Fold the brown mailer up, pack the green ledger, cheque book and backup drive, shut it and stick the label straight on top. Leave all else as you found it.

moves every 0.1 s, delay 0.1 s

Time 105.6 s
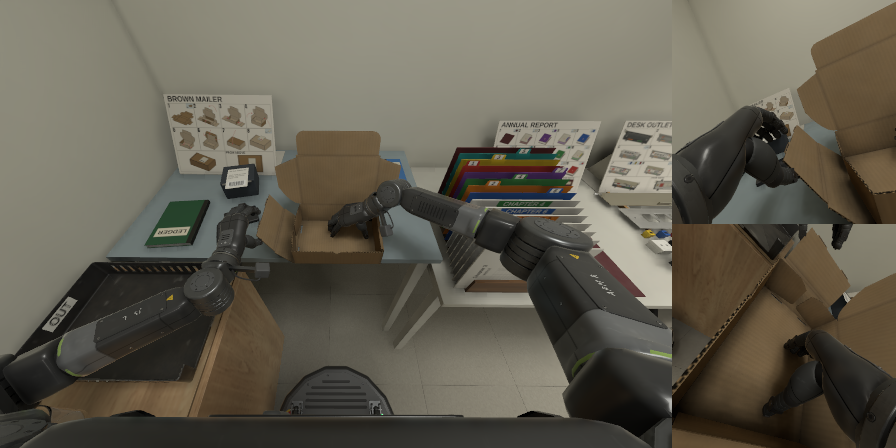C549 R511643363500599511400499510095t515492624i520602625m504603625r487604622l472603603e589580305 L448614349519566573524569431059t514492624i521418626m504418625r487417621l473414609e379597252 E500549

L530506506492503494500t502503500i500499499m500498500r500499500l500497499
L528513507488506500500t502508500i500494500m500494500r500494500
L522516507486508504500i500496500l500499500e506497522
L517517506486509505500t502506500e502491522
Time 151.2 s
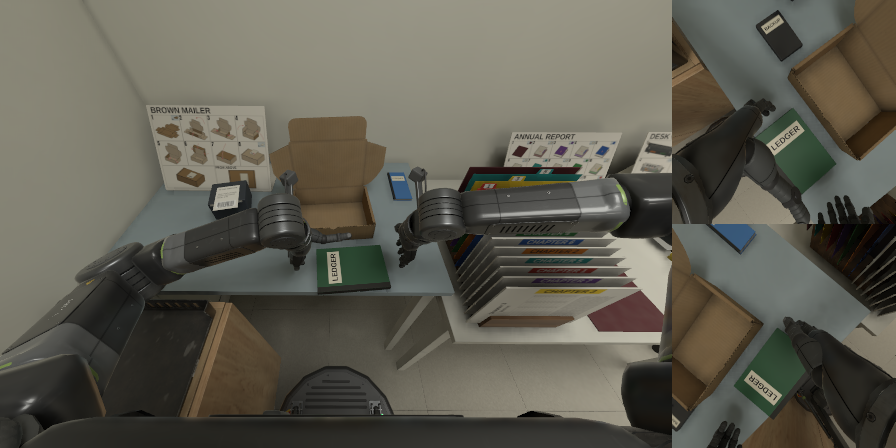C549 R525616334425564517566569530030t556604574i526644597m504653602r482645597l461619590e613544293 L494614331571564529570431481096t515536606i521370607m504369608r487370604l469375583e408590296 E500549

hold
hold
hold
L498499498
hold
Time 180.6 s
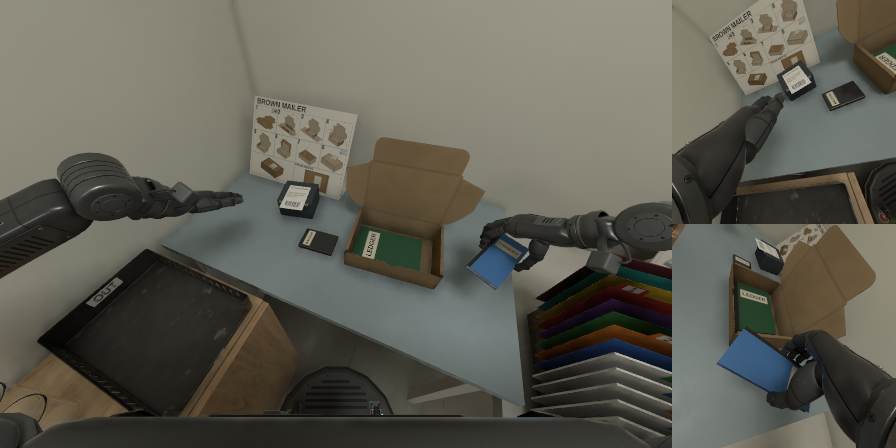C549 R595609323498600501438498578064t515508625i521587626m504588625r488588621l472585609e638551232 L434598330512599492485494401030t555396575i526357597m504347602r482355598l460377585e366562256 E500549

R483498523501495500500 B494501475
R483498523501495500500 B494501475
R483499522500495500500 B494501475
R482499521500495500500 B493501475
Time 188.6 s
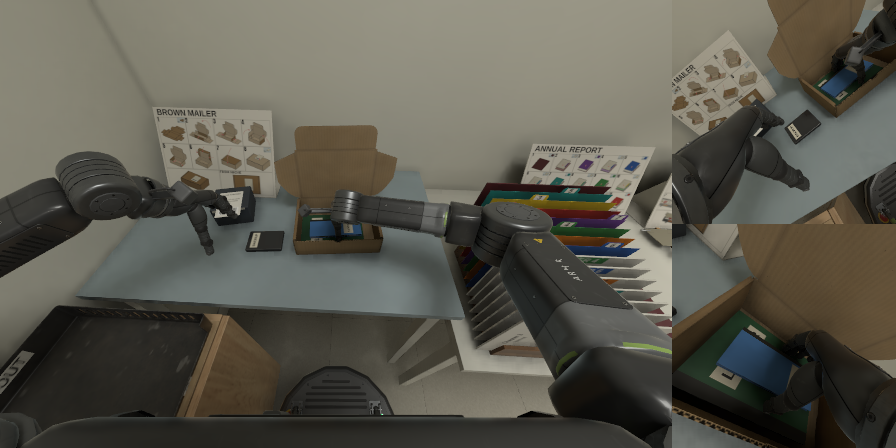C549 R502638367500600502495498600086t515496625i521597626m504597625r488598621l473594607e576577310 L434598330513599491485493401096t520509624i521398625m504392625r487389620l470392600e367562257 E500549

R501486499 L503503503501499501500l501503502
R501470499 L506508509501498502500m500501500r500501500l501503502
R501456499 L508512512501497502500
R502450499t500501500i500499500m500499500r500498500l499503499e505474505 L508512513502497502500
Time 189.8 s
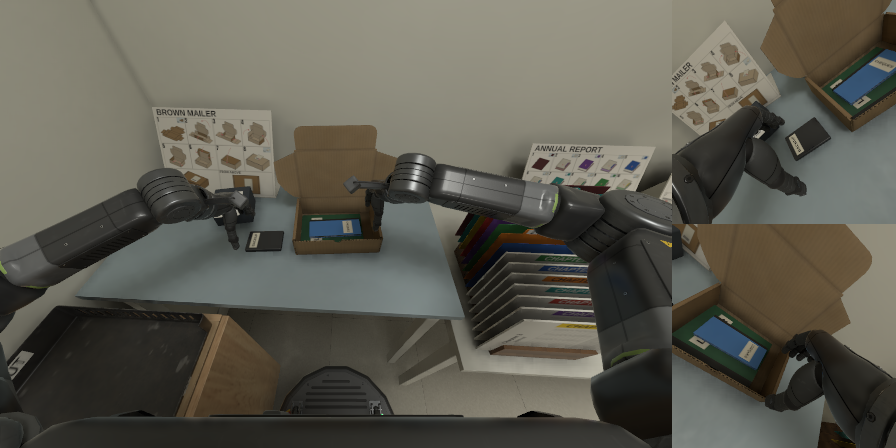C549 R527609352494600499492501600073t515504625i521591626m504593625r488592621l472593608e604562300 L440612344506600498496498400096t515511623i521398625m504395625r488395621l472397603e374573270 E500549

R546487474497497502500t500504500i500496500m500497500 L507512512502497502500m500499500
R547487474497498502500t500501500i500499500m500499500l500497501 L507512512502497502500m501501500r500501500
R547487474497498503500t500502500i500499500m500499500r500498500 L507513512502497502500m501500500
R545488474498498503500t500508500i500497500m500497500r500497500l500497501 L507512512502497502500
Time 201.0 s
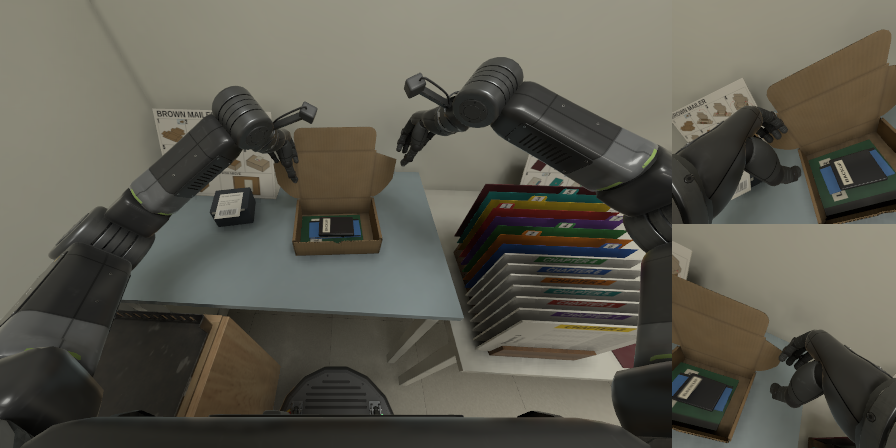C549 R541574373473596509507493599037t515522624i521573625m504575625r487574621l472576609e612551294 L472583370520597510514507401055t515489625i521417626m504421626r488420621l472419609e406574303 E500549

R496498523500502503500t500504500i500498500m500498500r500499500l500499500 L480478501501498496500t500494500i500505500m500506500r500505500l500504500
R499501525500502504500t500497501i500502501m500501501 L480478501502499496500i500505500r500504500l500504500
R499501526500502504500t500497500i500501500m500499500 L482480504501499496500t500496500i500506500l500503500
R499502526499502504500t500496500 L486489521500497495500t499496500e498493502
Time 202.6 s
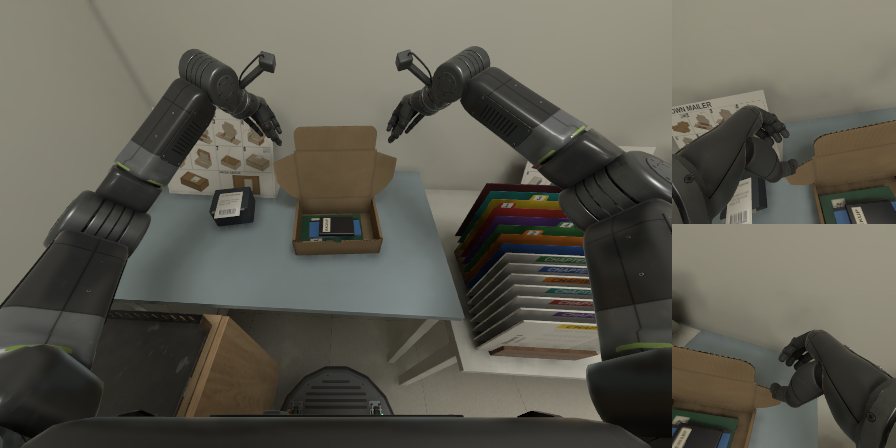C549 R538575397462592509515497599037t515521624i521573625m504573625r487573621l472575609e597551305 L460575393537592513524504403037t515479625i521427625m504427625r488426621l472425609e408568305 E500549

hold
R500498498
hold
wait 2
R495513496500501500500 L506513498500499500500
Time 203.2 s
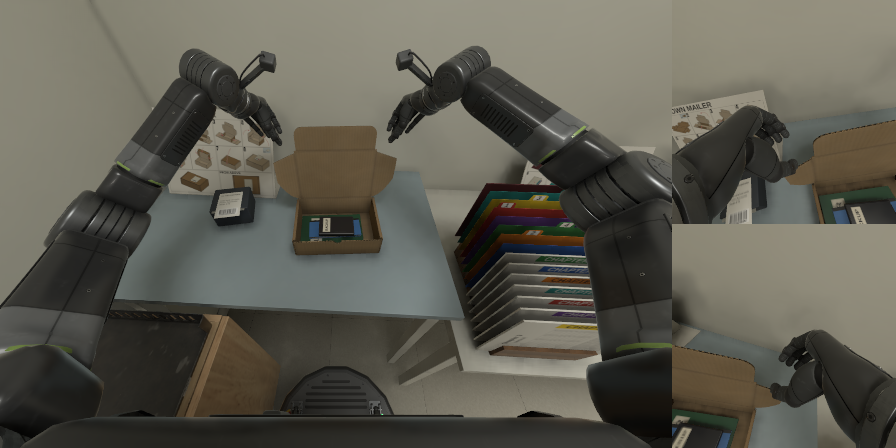C549 R538575397462592509515497599037t515521624i521573625m504573625r487573621l472575609e597551305 L460574393537592513524504403037t515479625i521427625m504427625r488426621l472425609e408568305 E500549

R490528494501503501500 L512528496500497499500
R489535494500506501500 L514536496500495499500
R490530495499509501500 L512531497499492499500
R491518498494518502500 L509519500494483498500
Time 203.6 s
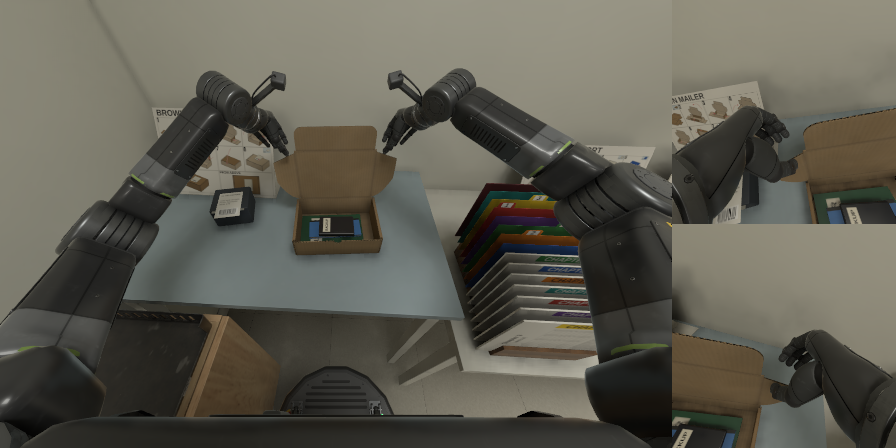C549 R535584396462592511520497598037t515521624i521573625m504573625r487573621l472575609e598556305 L464584393537592514528504404037t515479625i521427625m504427625r488426621l472425609e409573304 E500549

R494508501490527503500e477493513 L505507502490474497500
R495502501487532503500 L504502502488469496500
R496501500487532503500 L503502500487467496500
R497501497488532504500 L503501497488467495500
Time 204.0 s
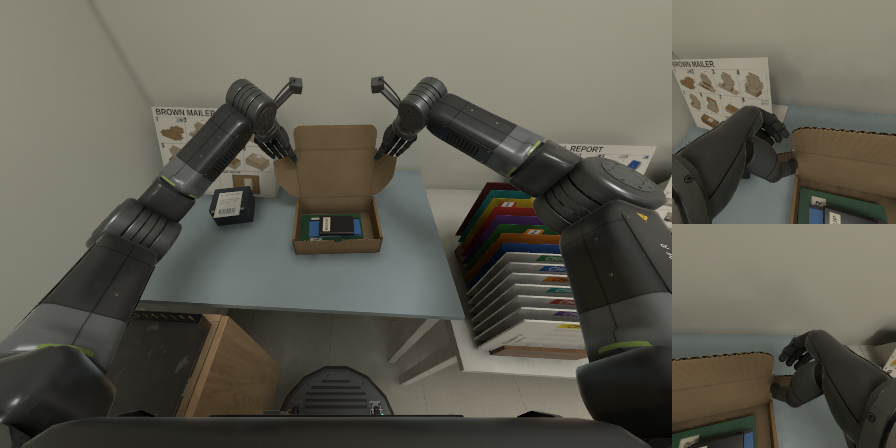C549 R533589396462592512552510585037t515521624i521573625m504573625r487573621l472575609e590554309 L467589393536592515557490419037t515479625i521427625m504427625r488426621l472425609e418573308 E500549

R499502494488532505500l501500500 L502502495488468494500e529487510
R498502492488532506500 L501502493489468493500e523484508
R497503492488532507500l499498500 L502502492489468492500e519479508
R495503491488532508500 L504503491489468492500e516476507
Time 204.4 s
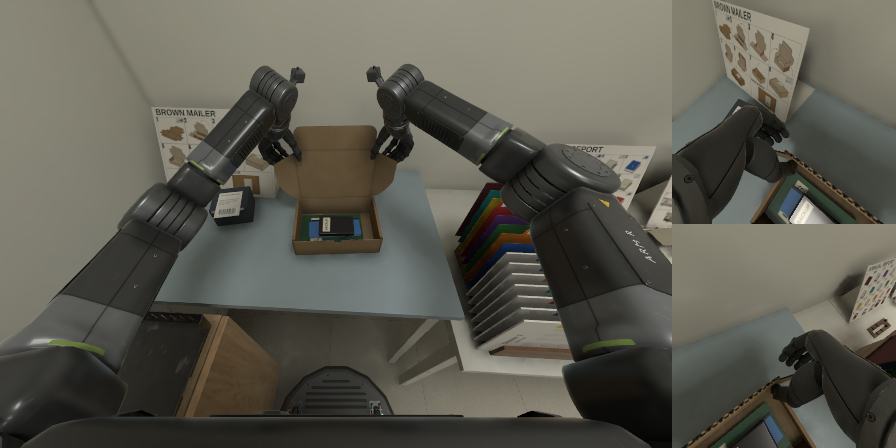C549 R532591395462591514582527550037t513521624i521573625m504573625r487573621l474577609e578552313 L468591392537591516586473457037t514479625i521427625m504427625r488426621l473424609e429569312 E500549

R493503491488531509500t503500500l498496500 L506503491489469491500t502500500l499502500e516476506
R486503492490527510500t503500501 L513503493490473489500t503500500l498503500e518479505
R479504493492520510500t504499501l498497500 L520503494492480489500e518484503
R483503495495512507500l498497500 L516502496496488493500e513491502
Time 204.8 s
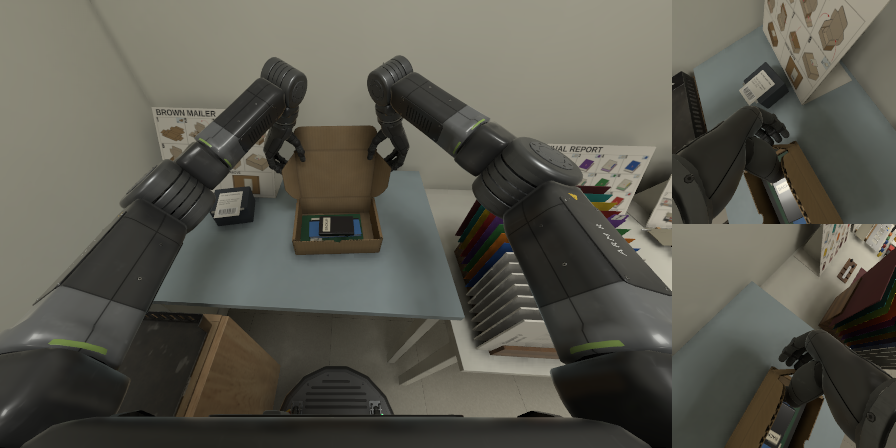C549 R531592392459590516591540510036t513522624i521573625m504573625r487573621l474576609e567551315 L469592390540590519591460497036t514479624i521427625m504427625r488426621l474423609e435560315 E500549

Lt502501500
R496500498l500501500 Lm500502500r499502500l500499500
Rt503498500m500498500 Lm500503500
Rt503497500r500498501 L503500499500501499500
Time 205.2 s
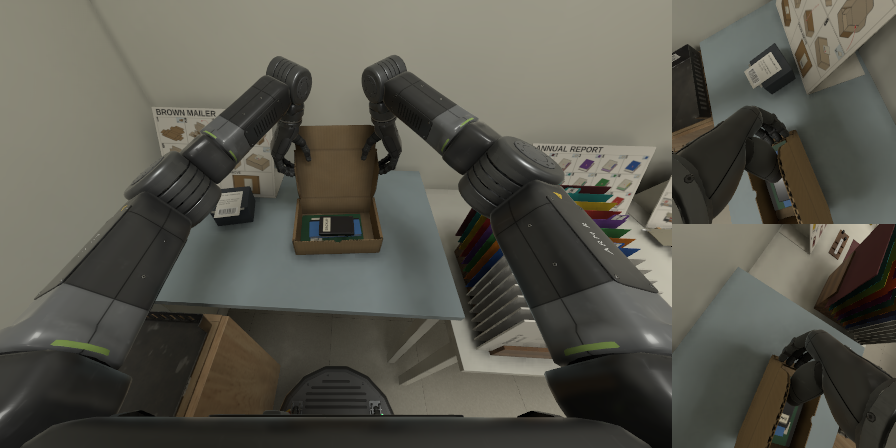C549 R526592391455587518588547494036t515523624i521573625m504574625r488574621l472573609e563551316 L474592389544587521587453513037t515478624i521427625m504425625r488425621l472426609e438557315 E500549

Rm499498500 Lt502502500r500502501
Rr500497500 Li500501500m500503500r500502501
Rt502497501m499498500 Lt501502500m500503499
Rm500497500 Lm500504499r500502500
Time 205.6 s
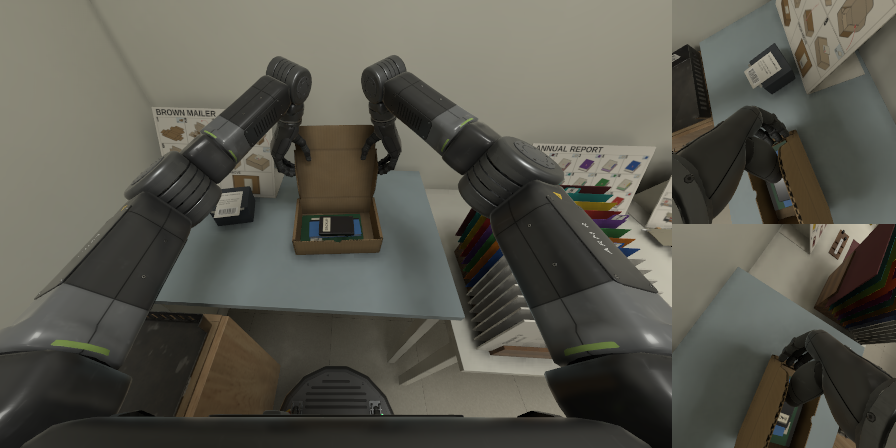C549 R526592391455587518588547494036t516522624i521573625m504574625r488574622l472575609e563551316 L474592389544587521587453513037t516478624i521427625m504426626r487427622l472425609e438557315 E500549

R501499500502495500500t501497501m500498500l500501500 L500499499502505501500
R510497502507483495500t501497500m500498500 L491497501507517506500r500501499e479497498
R515496503512473491500t501495500i500503500m500501500r500502500l500503500 L485496502511527510500t500504501i500498500m500500499r500498499l500497500e467497496
R512497503514468491500t499498499m500502500 L487496502513532510500t499502500m500498500r500497499
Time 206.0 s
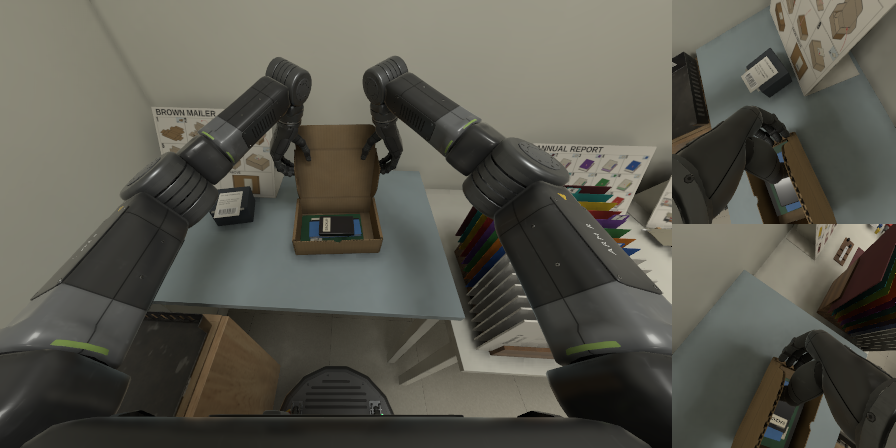C549 R527592391456588517590544505038t516519625i521573625m504572625r488573622l472575609e566552315 L472592389543588520590456502037t516480624i521427626m504428625r487428622l472425609e435557314 E500549

R506498502513467493500t499498499i500504500m500505500r500505500l500504500 L494498501513534508500t499503500i500495500m500494501r500495500l500496500
R503499501513467494500m500505500r500504500l500503500 L497499501513534506500t499502500m500495501l500497500
R501498500514467495500t499497500i500504500m500505500r500505500l500504500e531506490 L498499501513533505500t500503500i500497500m500495500r500496500l500497500
R500498498514466496500t499496500i500505500m500505500r500505500l500504500 L499499498513533505500t500505500i500496500m500495500r500495500l500496500
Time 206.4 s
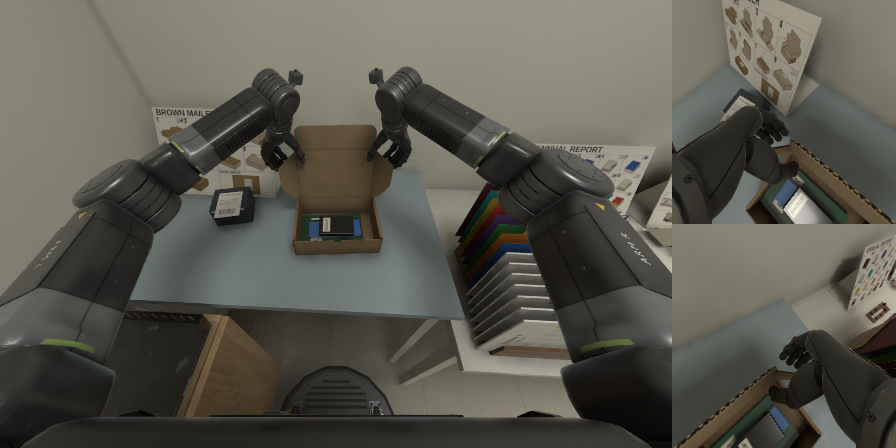C549 R531592393459590514580528553045t516516624i521577625m504576625r488577622l472579609e581555312 L469592390540590517584472453045t515483624i521423626m504424625r487423622l472420609e420559311 E500549

R500498495513467497500l500504500 L501498495513533504500t500503500i500497500r500497500l500497500
R500498493513467498500t500494500i500506500m500506500r500506500l500505500 L502498493513533503500t500506500i500494500m500494500r500494500l500494500
R499497492514467498500t500497500i500503500m500503500r500503500l500503500e528509484 L502498492514534503500t500503500i500497500m500497500r500497500l500497500e471507484
R498498491514467498500t500493500i500507500m500507500r500507500l500506500e525506485 L502497491514533503500t500508500i500493500m500493500r500493500l501496500
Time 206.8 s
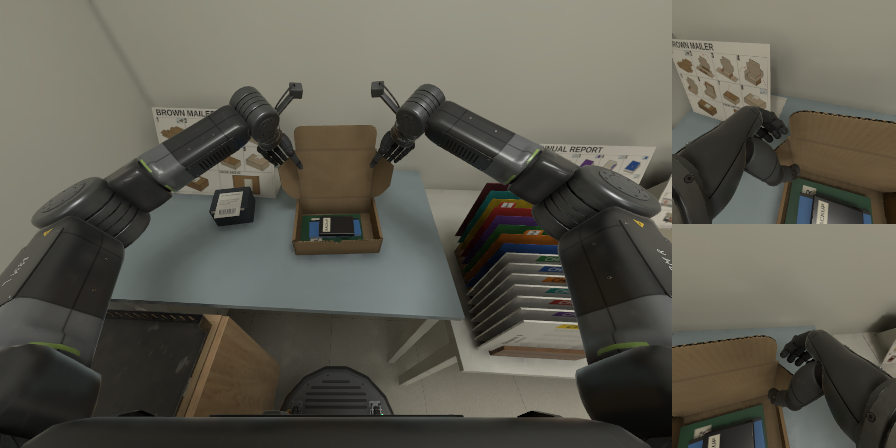C549 R531592392457590511545511589055t515512624i521582625m504582626r488582622l472585609e594558306 L469592389542590514552489415054t515487624i521419626m504419625r487418622l472416609e407563305 E500549

R497498491512472499500i500505500e519508487 L502497491512528502500
R499498494506484500500e509507493 L501498494506516501500
R500498498502495500500e502503498 Li500498500l500498500
Ll499498499
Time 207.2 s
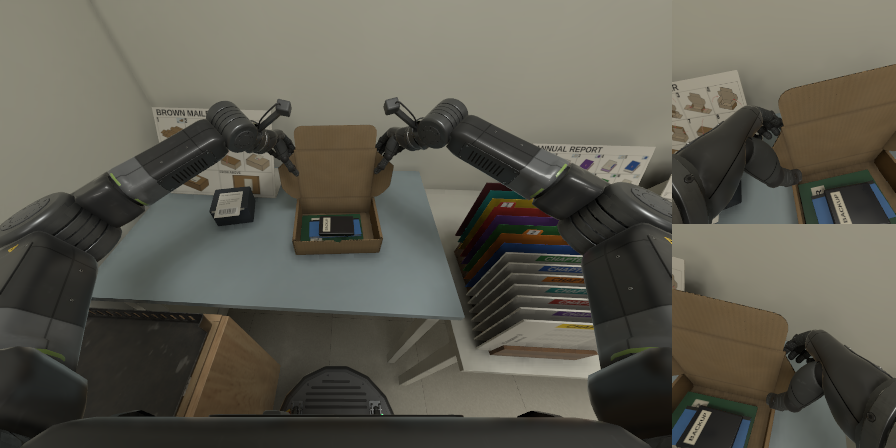C549 R530591389456589508509495599068t515506624i521588625m504588626r488589622l472591609e602561302 L470591386543589512516505401068t515495625i521412626m504412625r487412622l473411609e399565300 E500549

hold
hold
hold
R499499498
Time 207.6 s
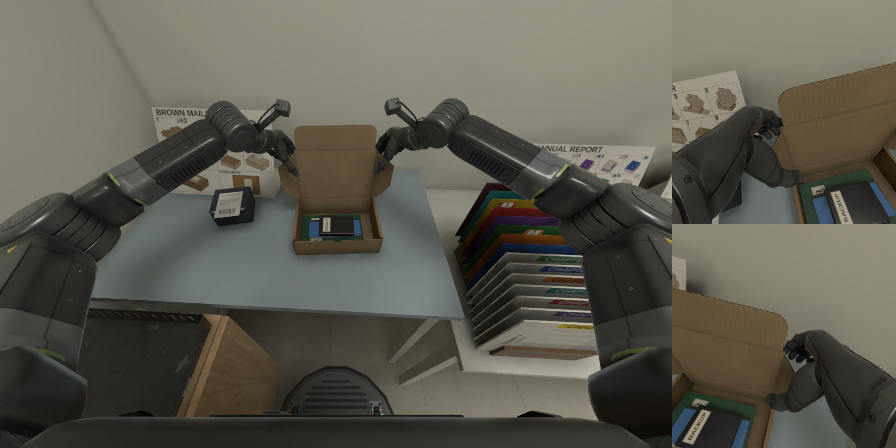C549 R530591389456589509509495599068t515505624i521589625m504589625r488589622l472591609e602561301 L470591386544589511516505401069t515495624i521411626m504412625r487411622l473413610e399565300 E500549

Ll499496499
hold
hold
R506496498506488498500t500498500i500501500m500501500r500501500l500501499 L494495497506512503500t500501500i500499500m500498500r500498500l500498499
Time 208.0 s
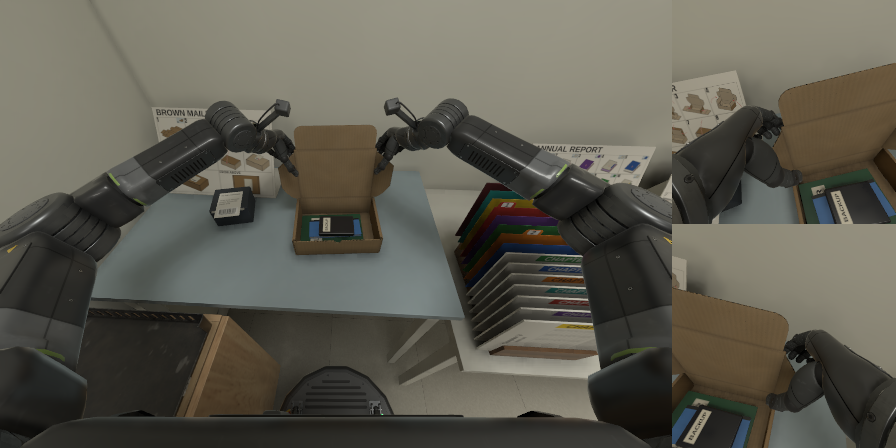C549 R530591389456589509509495599068t515505624i521589625m504589625r488589622l472591609e602561302 L470591386544589511516505401069t515495624i521411626m504412625r487411622l472410609e399565300 E500549

R512492497513476495500l500502499 L487492496513523506500i500498500l500498499
R516491498516471494500i500502500m500502500r500502500 L483491496516528507500
R515491500517471494500t500500501i500500501m501500500r500500499l501498501 L484492497517528507500t500499500i500499500m500501500r501500500l499498499
R515493506519473494500t500501500i500499500r500499500 L484493504519527507500i500501500m500501500r500501500
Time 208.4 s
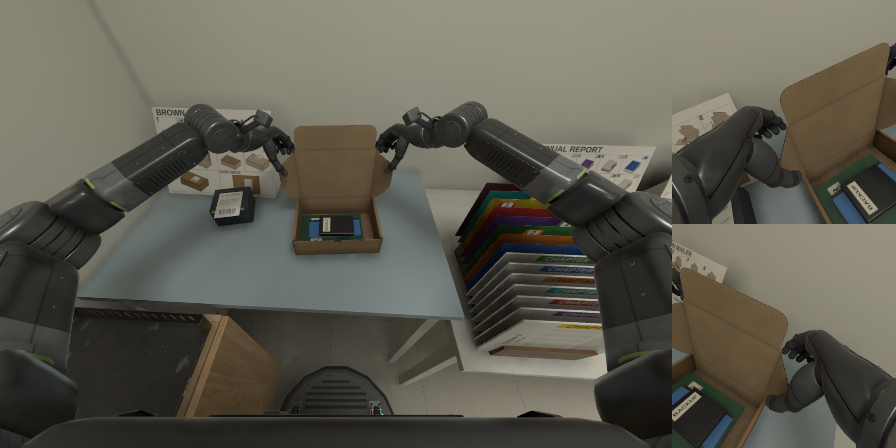C549 R534589389459590510475478595071t515504624i521590625m504590625r488591622l472592608e606562298 L465589386540591514484522404071t515496624i521410626m504410625r487410622l473411609e393565296 E500549

R514495511520476493500t500503500i500497500m500497500r500498500l500498501 L485495510519524509500t500498500m500503500r500503500l499499500
R509498512516479489500t500507500m500499500r500498500 L490498511514521512500t500497500m500501500
R503501509510482485500t501517499i500493500m500496499r500496500l499497500 L497501508507517516500t500489500i500504500m500503500r500504500l500501500
R496503505501487480500t501527497i500486500m500492499l500497500 L504503506499512520500t500497500m500503500l500502500
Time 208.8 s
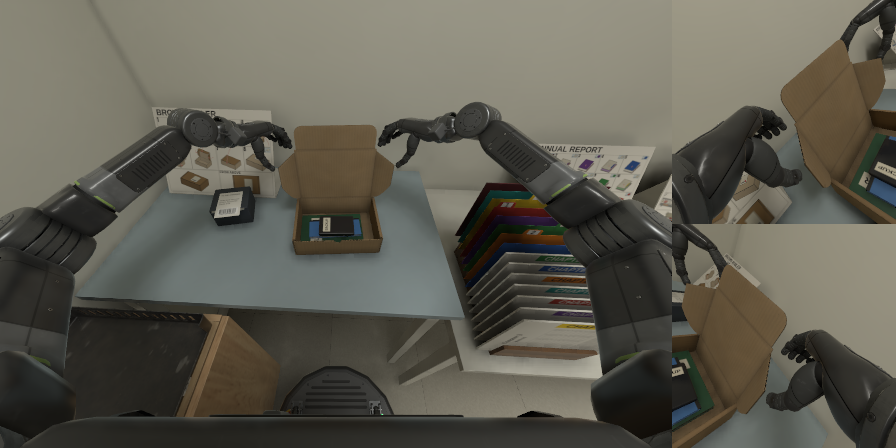C549 R539587393465592519443463574065t515508625i521587625m504588625r488588621l473590609e605566298 L460588390532592522450536421067t515494624i521411626m504412625r487412622l472411609e391566294 E500549

R491505503496492475500t500499500i500499500m500498500l500499500 L509505504493508524500t500496500i500504500m500505500r500505500l500504500
R488505502494495473500t499493501i500499500m500500501r500496500l500498500e467469524 L512506503491506526500i500504500m500504500
R487506502493495473500t499489501i500501500m500497501r500494500l500495500 L513506503491505526500t500497500i500504500m500505500r500505500l500504500
R487506503493495473500m500495500 L513506504491505526500t500497500i500504500m500504500e546473525
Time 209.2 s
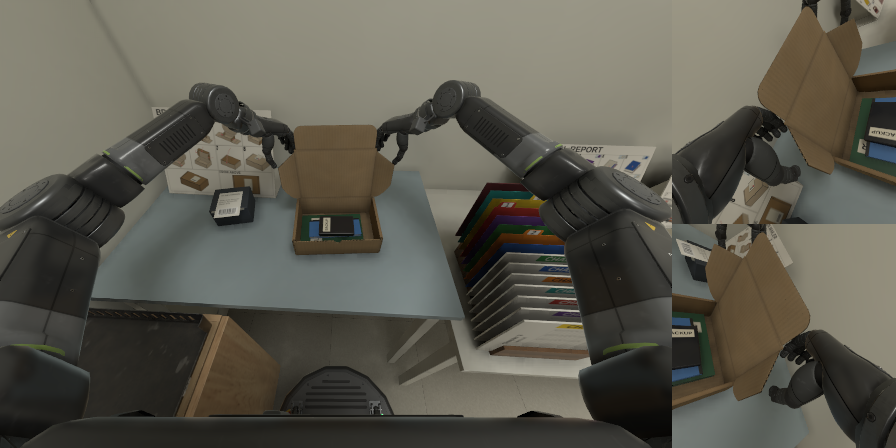C549 R537591395497599511426491567053t515515625i521582626m504585625r488584622l473586609e595557306 L462591391501600510432508427057t515488625i521416626m504417625r487417622l473415609e402559303 E500549

R486506502492497475500t500501500i500499500m500500499r500498500l500499500 L514506503490503523500t500499500i500501500m500501500r500502500
R489503498489508489500t500499500m500499500l499500500 L511503499489492509500t500491499i500504499m500502499
R493500493488521505500i500501500r500501500l500501500 L507500494488479495500t501487498i500506499m500503499
R496499491487528513500 L505499492488472487500t500492499i500504500
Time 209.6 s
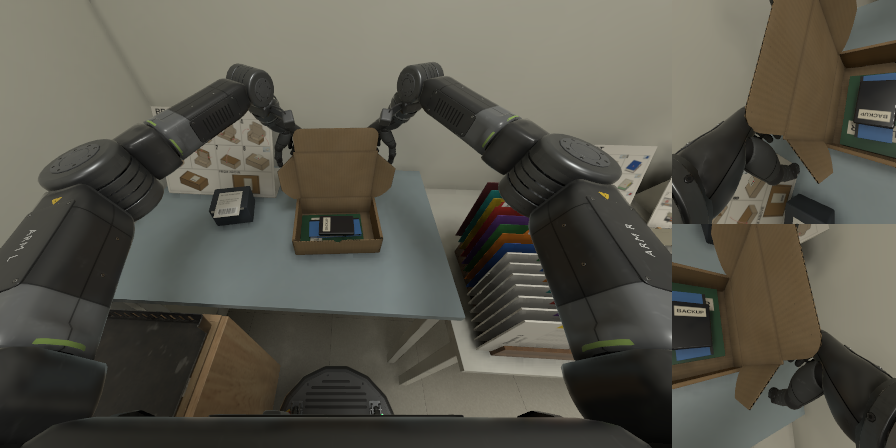C549 R533593395522597498427518566052t515514624i521580626m504582625r488580622l473583609e577549313 L466593392479598496434482427051t515485624i521419625m504420625r487420622l473417609e419550311 E500549

R496499490488528514500t500501500i500499500m500498500r500499500l500499500 L506499490489472485500t500502500i500501500m500501500
R495501485494524514500t501504500i500497500l500498500 L506501486496476486500t500508501i500498500m500499500r500501500l500501500
R495503479502519514500t502510499i500495499m500498499r500497500l500496500 L506502480504481487500t501506501i500500501m500501501r500503500l500503500
R496504474507517514500t503518498i500491499m500496499e548511481 L506503475508483487500t502504501i500500501m500501501
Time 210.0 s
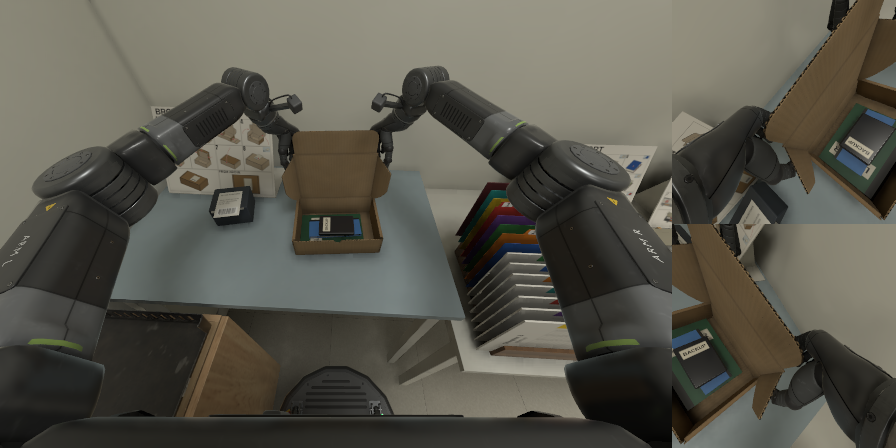C549 R530593389496598480456517588050t513514624i521579626m504579625r488580622l473582609e581551312 L469593387506598480465483408046t513483624i521422625m504422625r487420622l473418609e416553310 E500549

R496503473510515513500t503519497i500491499m500495499r500498500 L507504473510485487500t502500500i500501500l500501500
R496508472514508511500t503498501i500502501m500499501 L506508472515492490500l500501500
R497513472519500508500t504491502i500505501r500499500 L504514471520500494500
R499516472521496506500t505486502 L503516472522504496500t505498501
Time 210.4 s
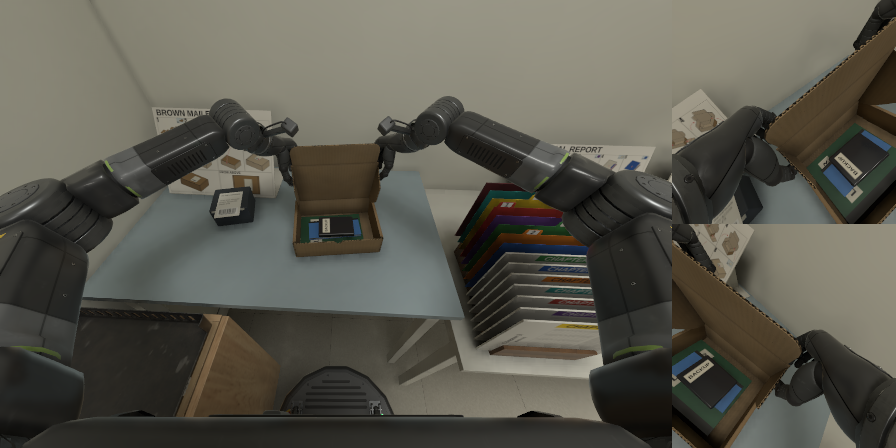C549 R529596380478597499470494595035t512525623i521573625m504576625r488578622l473579609e601556303 L472596377523597501479506402047t511485624i521423625m504423626r487422622l473420609e399559301 E500549

R500517473521495506500t506490501 L502518474522504496500
R500519475521495506500t506493500 L502519476521505496500t506498501
R500520478519495506500t506495500i500502500m500501500r500501500l500501500 L502520478519506496500t506500500i500499500m500499500r500499500l499499500e483525474
R502519482514492502500 L500519482514508500500e487515480
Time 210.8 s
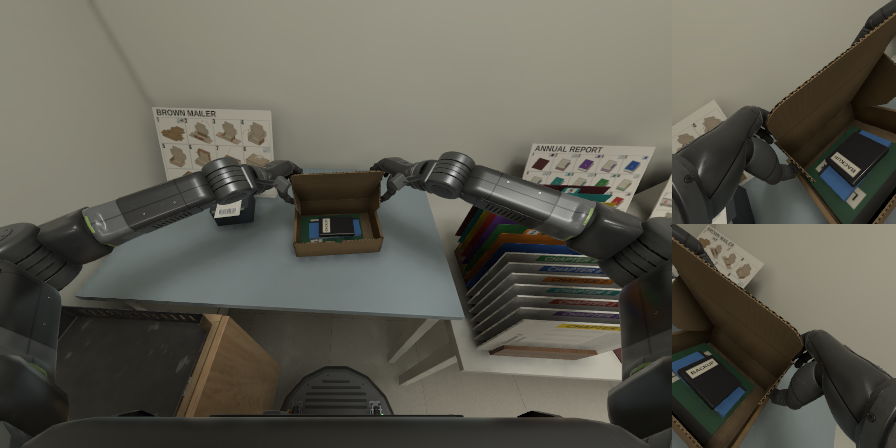C549 R529603371469591527465463586048t514513625i521576626m504577626r488577622l473579609e614566291 L472603368529591529474536411046t514484625i521423625m504423626r487422622l473421609e387569289 E500549

R504517487508489496500t505496500i500503500m500503500r500503500l500503500 L498517486508511505500t505502500i500497500m500497500r500497500l500497500
R505514492502487491500t503498500 L496514491502513509500i500498500
R505512493498487488500t502498500i500502500m500503500r500503500l500503500 L494511493497513511500t503503500i500498500l500497500
R505511494496492489500t499501500l500501500 L496511493494508510500t501503500m500499500r500499500
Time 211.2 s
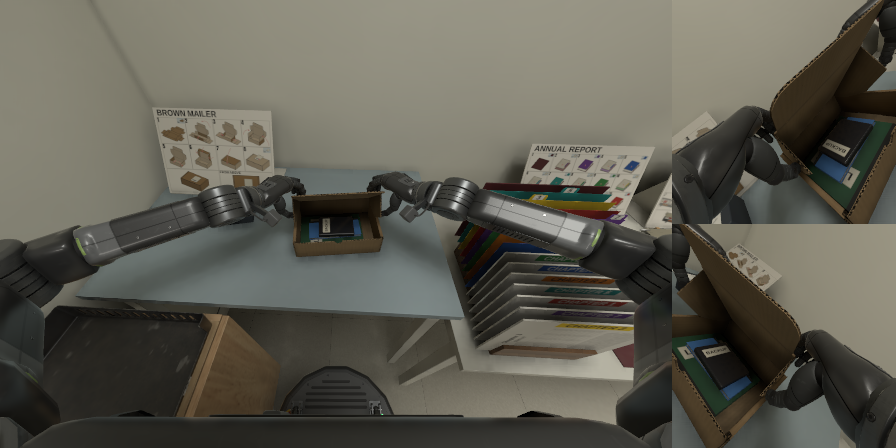C549 R530610366470591530449458576056t518510624i521582626m504580626r488580622l473582609e618569285 L471610363527591532457541420050t518485625i521420625m504420626r487420622l473418609e383571284 E500549

R505513493495497492500t497503500 L497511494494503507500t498501500r500499500
R503509495496500496500t497503500i500497500 L499508495t497500500
Lt497500500
Rt499501500i500495500 Lt498500500
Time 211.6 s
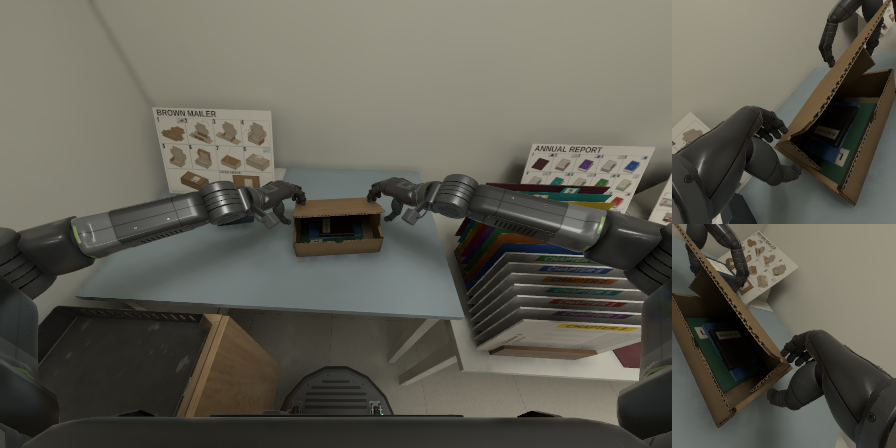C549 R532614364477594524442467575055t516512625i521584626m504581626r488581622l473583609e618564287 L470614361521594525450533420053t517487624i521419625m504420626r487419622l472417609e383567285 E500549

hold
R500498501498501499500t499500500r500501500l500501500 L500497501498499501500t499501500i500500501m500499500r500499500l500499500
R500489509491503495500i499495499 L499487508491497505500t500501500
R501477517483505490500t500497500i499498499m500503499r500503500l500503500e479465527 L499476517483495509500t500503500i500498500m500497500r500497500l500498500
R502469521479504486500 L497469521478496512500m500497500l500498500
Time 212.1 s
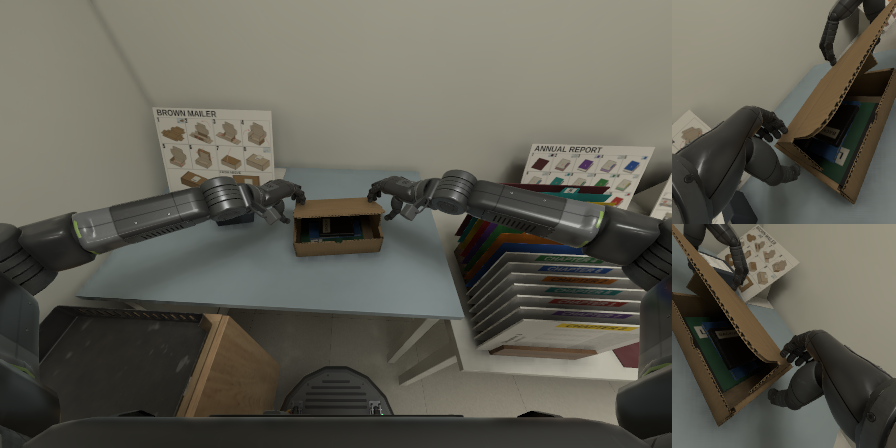C549 R532614364479595521443470576054t515512624i522582626m504581626r488582622l473584609e616561289 L470614361519595523450530418054t515488624i521419626m504419626r487419622l472416609e384564288 E500549

R503465520479502487500t500499500m500501500r500500501l499500500 L495469520477498512500t500501500i500500499m500499500r500499500l500500499
R502455514491503501500t500501500i500501501m500499500r500499500l500499500 L491476516486497504500t500499500r500501500l500501500
R502446509504506515500t500503500i500499501m500498500r500497500l500498500 L489486512497494494500t500497500i500502500m500503500r500503500l500502500
R499446505510508520500t500504500i500497501m500499500l500498500 L486492510503492490500t500494500i500502500m500502500l500502500
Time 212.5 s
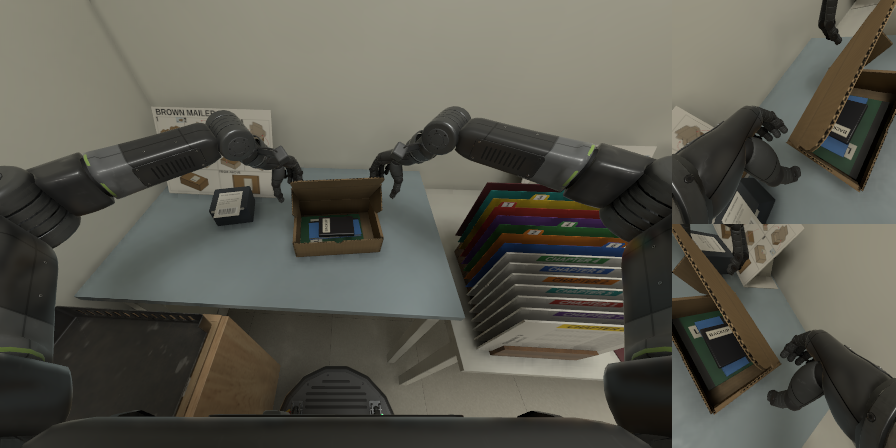C549 R533598372492600495445500584056t515511625i521581625m504583625r488583622l472585609e606548298 L467601369505600493453496412057t515490624i521418625m504417626r487417622l473415609e394552298 E500549

R491453503510507517500t500509500i500494500m500498500e509495490 L486492511504492489500t500498500i500502500m500502500e489505490
R473470501505506505500t500502500i500499500m500499500e490486507 L486494513503492488500t500497500i500502500m500502500r500502500l500503500e491504492
R456484499501507494500t500499500i500502500m500499500e471478521 L486496514503492488500t500490499i500506500m500504499r500504500l500503500
R446492496499507489500t500496500 L485496514504492489500t500499500i500501500m500501500l500503500
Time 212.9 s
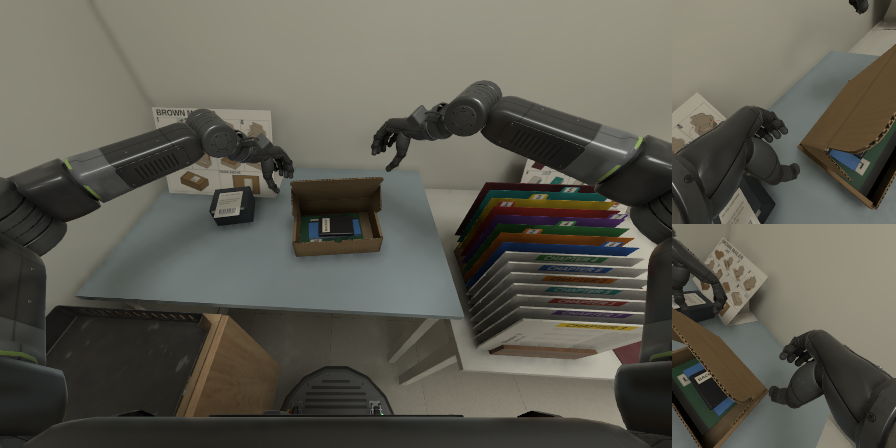C549 R528579375473596509456479587047t515517625i521577626m504581625r488581622l472583609e609545297 L462598375521598499464506407051t515486625i521420625m504420626r487419622l473418609e389554295 E500549

R445492495499507488500 L484494513504492489500t500491499i500505500m500504500r500504500l500503500
R447491494499506488500 L485494511504492489500t500501500i500502500m500502500r500502500
R452491493499506488500e445479520 L488494510503493489500t500496500i500503500m500501500l500502500
R471494495e463484511 L493496506502496493500t500503500i500500501m500501500
